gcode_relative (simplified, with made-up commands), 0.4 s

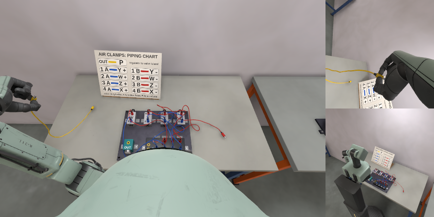R 425 463 388, 49 -21 -84, 69 69 23, 0, tips 24 41 128, 25 67 130, 8 54 76, -13 51 67. Base. Head 0 56. Camera 101 1 811, 56 0 -83, 0 -100 0

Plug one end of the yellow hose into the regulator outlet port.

G91 G1 X-20.1 Y-26.9 Z-67.5 A3.2 B7.7 C4.1 S0.0
